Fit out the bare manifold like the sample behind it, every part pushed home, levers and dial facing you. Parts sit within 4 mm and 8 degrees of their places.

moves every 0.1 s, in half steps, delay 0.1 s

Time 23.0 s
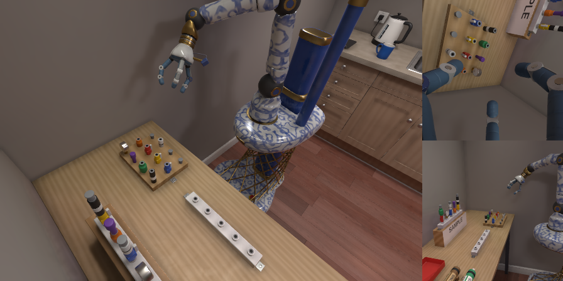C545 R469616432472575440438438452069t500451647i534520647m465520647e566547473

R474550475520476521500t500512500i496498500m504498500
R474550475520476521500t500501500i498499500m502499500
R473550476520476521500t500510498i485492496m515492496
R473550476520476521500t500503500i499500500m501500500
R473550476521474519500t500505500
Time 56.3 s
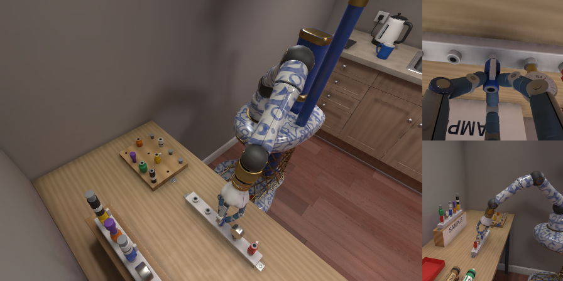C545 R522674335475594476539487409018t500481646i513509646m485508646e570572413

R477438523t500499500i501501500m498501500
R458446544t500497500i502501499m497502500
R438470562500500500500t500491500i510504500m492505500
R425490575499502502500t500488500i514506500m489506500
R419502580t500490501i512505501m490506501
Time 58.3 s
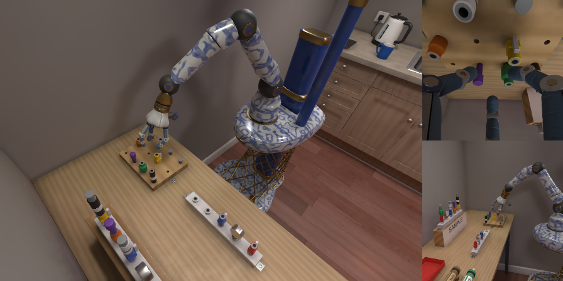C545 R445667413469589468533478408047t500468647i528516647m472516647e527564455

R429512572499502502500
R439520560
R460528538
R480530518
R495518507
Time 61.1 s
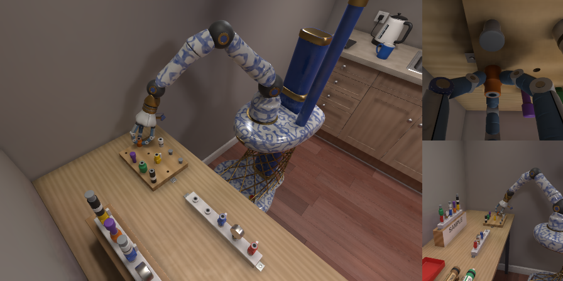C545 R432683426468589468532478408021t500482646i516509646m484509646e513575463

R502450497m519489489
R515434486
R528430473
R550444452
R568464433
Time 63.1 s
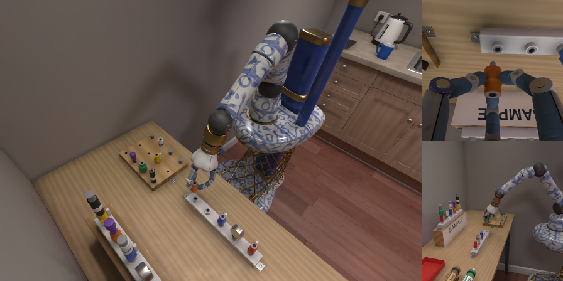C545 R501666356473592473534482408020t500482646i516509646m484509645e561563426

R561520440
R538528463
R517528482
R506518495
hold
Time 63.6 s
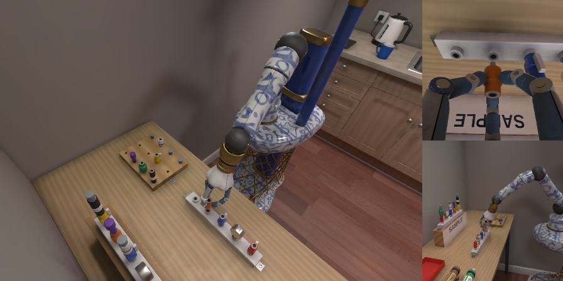C545 R510672347473592473534482408020t500482646i516509646m484509645e565567420

hold
R499500502501500498500i480486487m518490490
hold
hold
R497506501502500497500
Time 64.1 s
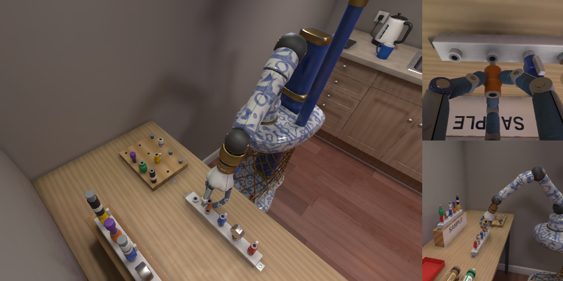C545 R511673347474593473534482407020t500482646i517509646m485509645e564567419

R497510501503500495500
R497512501
R500512500
R502514501
R500516500
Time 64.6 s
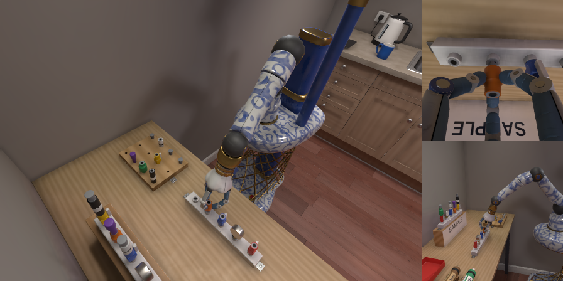C545 R510676347476594474533483407020t500482646i517509646m485509645e563569418

R500512500
hold
hold
R500510500
R500518500
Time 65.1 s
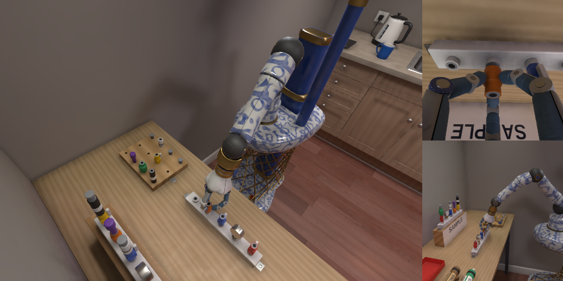C545 R510678347476594474533483407020t500482646i516509646m485509645e562569417

R500524500t501517492m517489491
R500526500
R500528500501500498500
R500524500t500516492i480488488m519489488
hold
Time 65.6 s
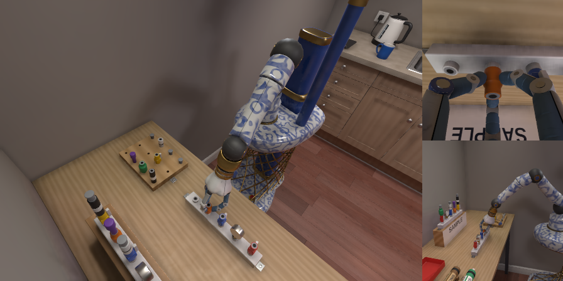C545 R510680347476593474533482407019t500483645i515510645m484509645e562570416

hold
hold
R501512498
R501502498
R501498498
R501494498
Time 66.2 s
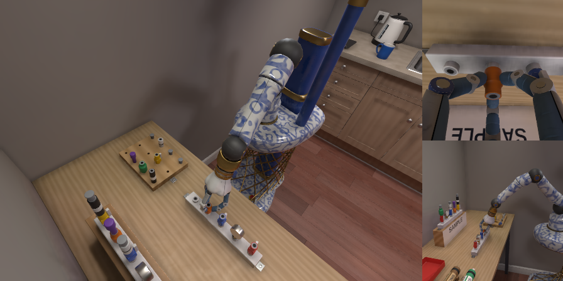C545 R510680347476594474533483407020t500483645i516510645m484509645e562570416

hold
hold
Rt500512495i484491492m515492493
R500494500t500504498i494497498m505497498
R500478500t500499500i500501500m499500500
R499456502i501501500m499501500
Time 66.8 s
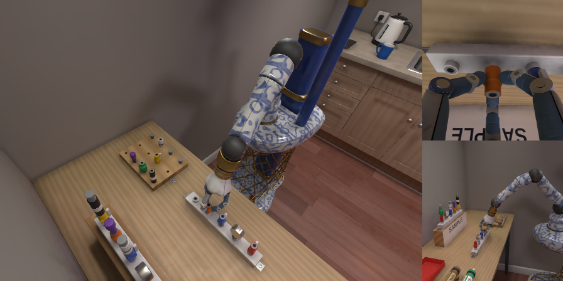C545 R510678347477594475533483407022t500480646i517510647m484509646e562570417

R489434512t500499499i501501499m498501499
R476434527t500496500i504502500m497502500e503470534
R455452544t500490500i508504500m492505500
R443474558499500502500t500491501i508504501m492505501
R431490569498502503500
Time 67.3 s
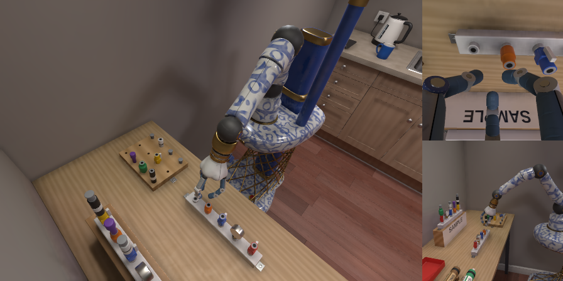C545 R504665354476594474533483407033t500475646i521512646m479512645e562564424

R428498574498502503500
R425500575498500503500t500499500
R425500575497500505500
R426500576497502505500
R426498576497502505500
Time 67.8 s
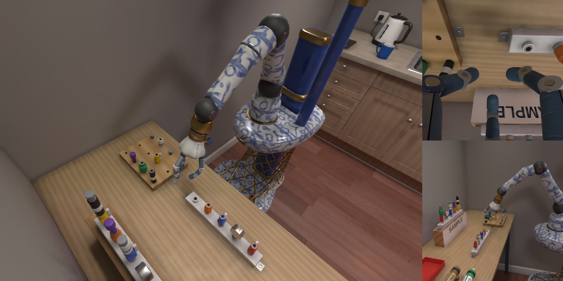C545 R483664375472592471533481408042t500471646i525515647m475515646e550559437

R426500576495502504500
R425500575
R426500576498502503500
R429500572498502503500e464506531
R437510564
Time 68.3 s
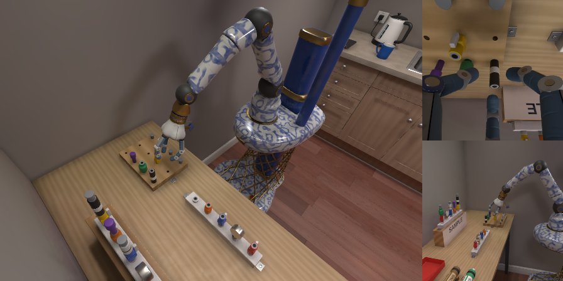C545 R463664395470590469532479408042t500470646i525515647m475515646e539559447

R451520551
R470526530
R485526514
R495518504
hold
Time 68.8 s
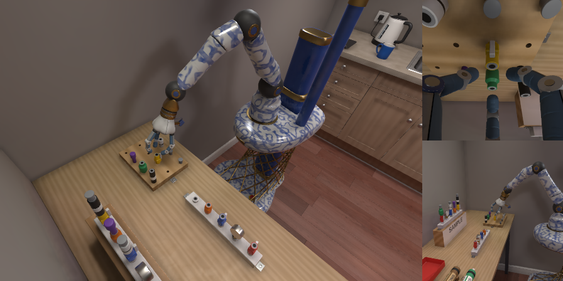C545 R456670402469590468532479408042t500470646i525515647m475515646e532562450

hold
hold
R500512500t500504500i496497500m503498500
R500526500
R500534500t500504500i495497500
R500532500499500502500t500504501i495498500m503498501
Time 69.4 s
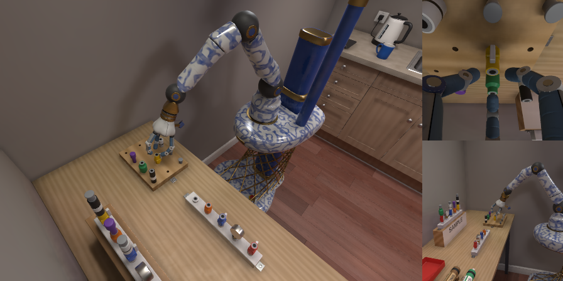C545 R456674402469590469532479408036t500474646i522513647m477513646e530564449

R500526500t500504501i495498500m503498501
R500516500t500505500i495498500m504498500
R502508501t500506500i495497500m505497500
R502504501t500506500i495497500m505497500
Rt500506500i495497500m504497500
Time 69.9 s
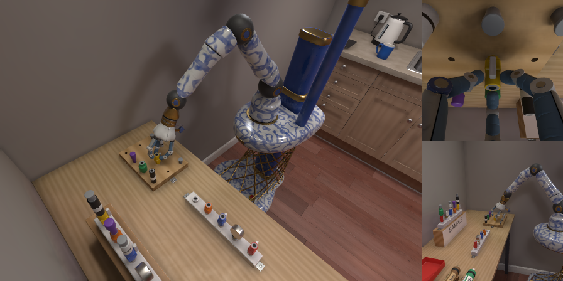C545 R456679402469589468532478408023t500481647i516509647m482511647e527566450

Rt500501500i499499500m505497500
Rt500507497i492495496m508495496
Rt500513493i484490490m516491491
R500496500t500519490i478487485m522488486
R500476500
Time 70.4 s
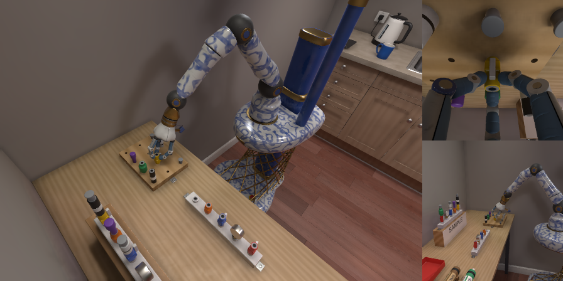C545 R456679402469590468532478408017t500483647i514508647m485509647e528566450

R502450497t500517491i479487486m520488487
R511430488
R524424475
R543444454501500498500
R561470435504498498500
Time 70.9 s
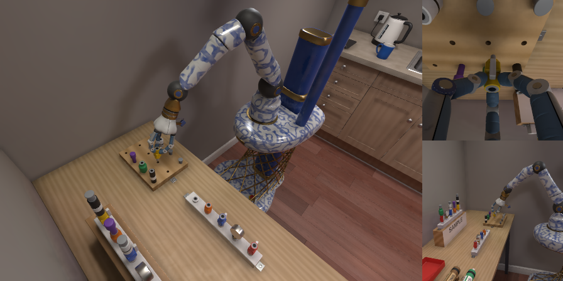C545 R459664399469589468532478408016t500484646i513509646m485508646e539559449

R575490423505496496500
R580496419505494496500e545498456
R581500417505494496500
R582500416503494495500
R581500417503496495500i480486486m519489488
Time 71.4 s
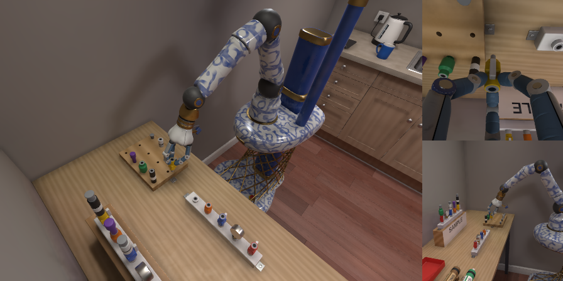C545 R480662378473592471535482408016t500484646i513509646m485508646e550559438

R579502420503496495500
R570510426504496498500
R558518440
R538526463
R518530481
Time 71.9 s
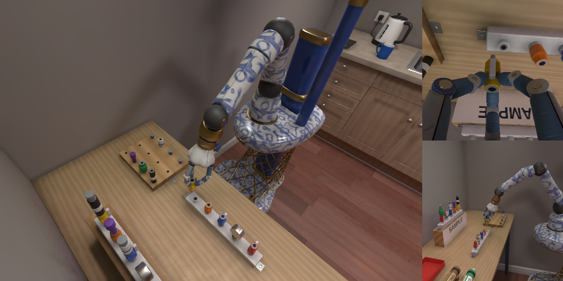C545 R498665359476593473538483409016t500484646i513508646m486508646e557562428

R505520493
hold
hold
hold
R500504500501498498500
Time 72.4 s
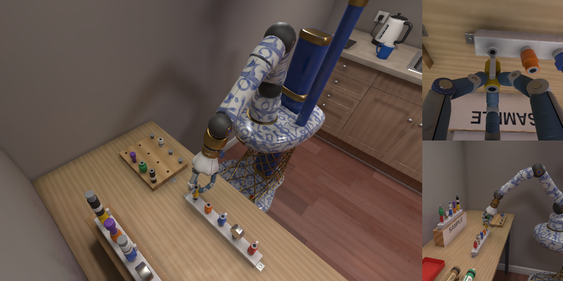C545 R499668358476593473538483409016t500484646i513508646m486508646e556563427

R500510500504498498500
R500512500504498498500
R500512500i480485486m518490489
R499514502
R499516502
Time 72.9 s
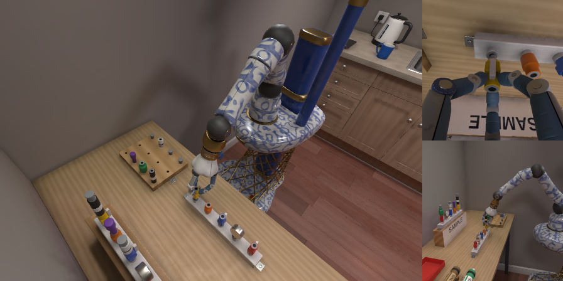C545 R499671358477594474539484409016t500484646i513508646m486509646e555564425

R500510500
hold
hold
R500512500
R500520500
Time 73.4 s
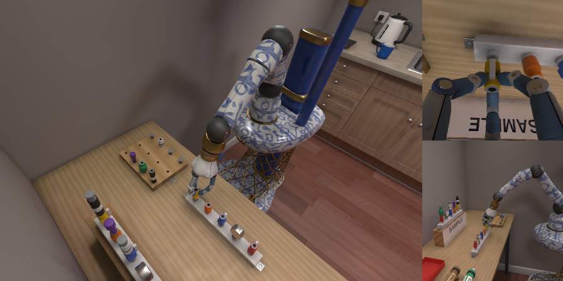C545 R499673358477594474539484409016t500484646i513508646m486509645e555565425

R502526501
R502526501
R502528501
R501528498i481487487m520488488
hold
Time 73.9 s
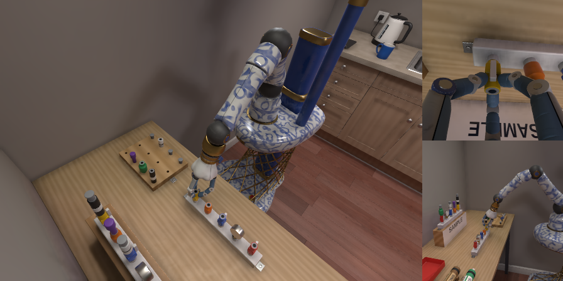C545 R499676358477594474539484409016t500485646i512509645m485509646e554566424

hold
R501510498
R501502498
R501498498
R501494498
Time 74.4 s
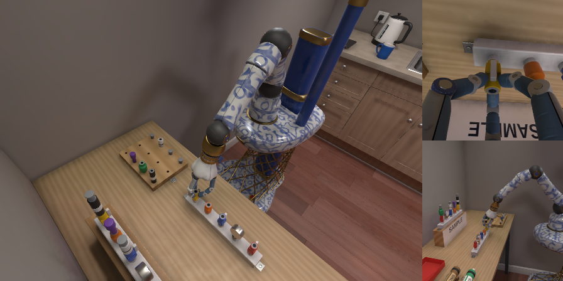C545 R499675358477594474539485409016t500485646i512510645m485509646e554566424

R501494498500500500500
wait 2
Rt500509496i489493495m510494495
R502494501t500501500i499500500m501500500
R499476502t500499500i501501500m499501500
R492458504t500499499i501501499m499501499e511486515
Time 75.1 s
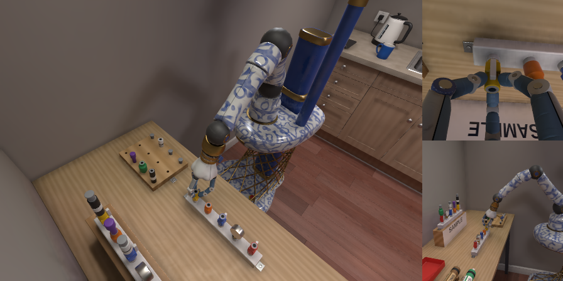C545 R499675358477594475539485409018t500483647i514510646m484509647e554565425

R473446518t500499499i501501499m498501499
R448452530499502502500t500496500i503501500m496502500
R425472543498504503500t500490501i509504501m491505501
R412490551496504502500t500485501i514506501m487507501
R407502555495504504500t500487500i513506500
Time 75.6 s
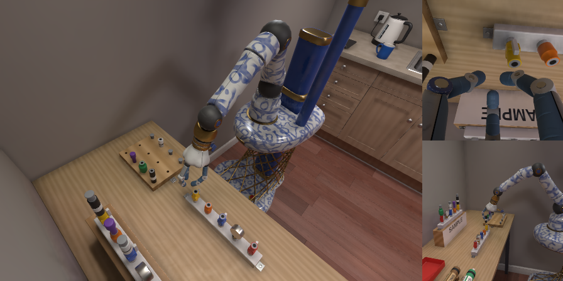C545 R487664365475593474537484409031t500476647i519512646m479512646e550562431

R404504555494506505500i509504500
R405502554493506507500
R405502554491506506500
R406502557492506504500t500499500
R407502555494504505500
